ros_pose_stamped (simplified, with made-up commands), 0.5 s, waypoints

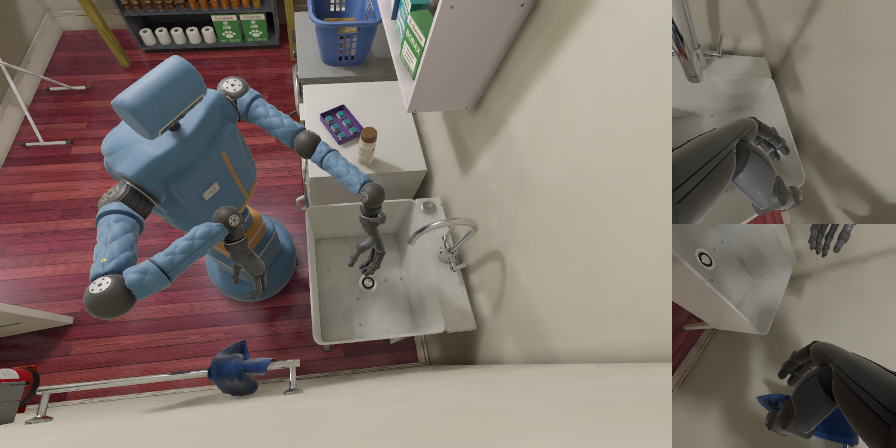R 437 -256 1097, -7 -65 -75, 98 10 -17, 46, tips 17 15 123, 26 78 125, 6 78 125, -15 79 121. L 710 -44 1127, -14 -89 -43, -72 -20 66, 46, tips 17 -15 124, 26 -78 125, 6 -78 124, -15 -78 121. Camera 758 -329 2001, -19 39 -90, 87 49 3
right_pose: {position: {x: 0.4373, y: -0.2562, z: 1.0967}, orientation: {x: 0.605, y: 0.714, z: -0.290, w: 0.199}}
right_gripper: {position: 0.0464}
right_thumb: {thumb_x: 0.0173, thumb_y: 0.0154, thumb_z: 0.1234}
right_index: {index_x: 0.0264, index_y: 0.0782, index_z: 0.1248}
right_middle: {middle_x: 0.0056, middle_y: 0.0784, middle_z: 0.1248}
right_ring: {ring_x: -0.0154, ring_y: 0.0785, ring_z: 0.1210}
left_pose: {position: {x: 0.7096, y: -0.0442, z: 1.1270}, orientation: {x: 0.759, y: -0.369, z: 0.155, w: 0.513}}
left_gripper: {position: 0.0463}
left_thumb: {thumb_x: 0.0166, thumb_y: -0.0153, thumb_z: 0.1237}
left_index: {index_x: 0.0264, index_y: -0.0779, index_z: 0.1249}
left_middle: {middle_x: 0.0056, middle_y: -0.0783, middle_z: 0.1244}
left_ring: {ring_x: -0.0154, ring_y: -0.0783, ring_z: 0.1210}

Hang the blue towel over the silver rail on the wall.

finished: true
